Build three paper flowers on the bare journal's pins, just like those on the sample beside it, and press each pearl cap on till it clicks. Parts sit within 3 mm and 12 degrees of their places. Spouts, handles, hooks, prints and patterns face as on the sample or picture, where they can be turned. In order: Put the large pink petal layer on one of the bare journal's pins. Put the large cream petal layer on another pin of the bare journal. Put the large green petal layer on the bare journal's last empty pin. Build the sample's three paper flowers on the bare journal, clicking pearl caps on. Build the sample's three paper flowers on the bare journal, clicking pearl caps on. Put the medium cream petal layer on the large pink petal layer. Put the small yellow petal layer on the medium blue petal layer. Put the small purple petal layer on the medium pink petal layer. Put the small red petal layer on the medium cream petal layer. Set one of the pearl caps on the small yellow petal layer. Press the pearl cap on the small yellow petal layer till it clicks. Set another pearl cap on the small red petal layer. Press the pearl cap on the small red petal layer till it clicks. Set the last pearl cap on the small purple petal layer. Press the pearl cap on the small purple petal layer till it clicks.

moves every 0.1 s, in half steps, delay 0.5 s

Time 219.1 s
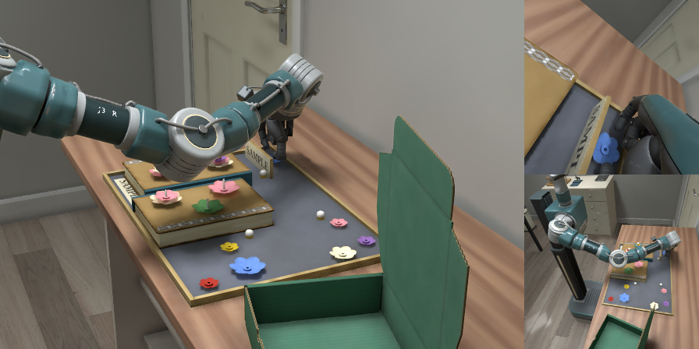C523 R505665665500600500464500593026t516518606i517576607m506543574r490540566l478539560e470624578

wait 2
R499506502
R499512502500502500500
R499516502
R498516499
R498510499
R498506499
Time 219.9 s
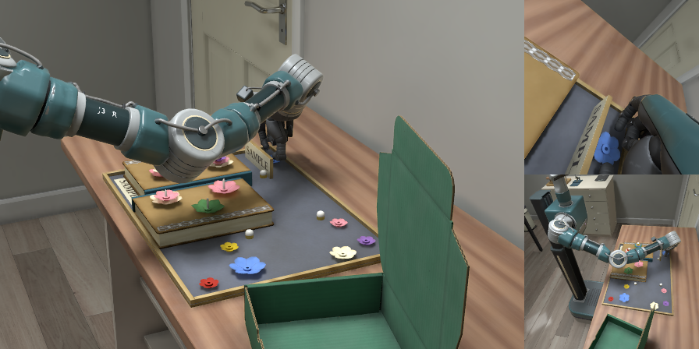C523 R505665665500600500464500593026t516518606i517576607m506543574r490540566l478539560e470625577

R497502501
hold
hold
Rt500501500
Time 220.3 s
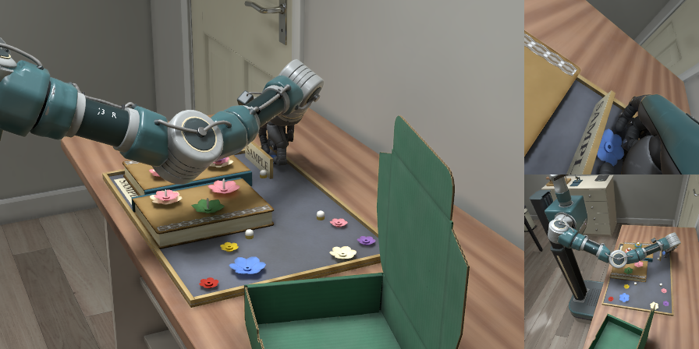C523 R505668665500600500465500594026t516518606i517576607m506543574r490540566l478539560e469626578

Ri500499500m500500499r500500499l500500499
Rt500502500i500498500m500500501r501500500l501500500
Rt500501500i500499500m500500499
Ri500499500m500500499r500500499l501500499
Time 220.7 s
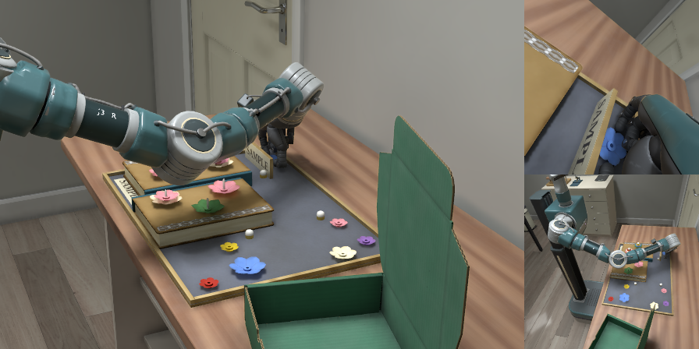C523 R505669665500600500465500594026t516519606i517575607m506543574r490540566l478539560e469626578

Rt500501500m500501500r499500500l500500501
Rt501500500i500499500m500500499r499500499l500500499
Rt501500500i500499500r500501499
Ri500498500m500500501r500500501l500500501
Rt500501500m500500501r500500501l500500501
Ri500498500m500500499r500500499l500500499
Rm500500501r500501500l500500499
Rt500502500m500500499r500500499
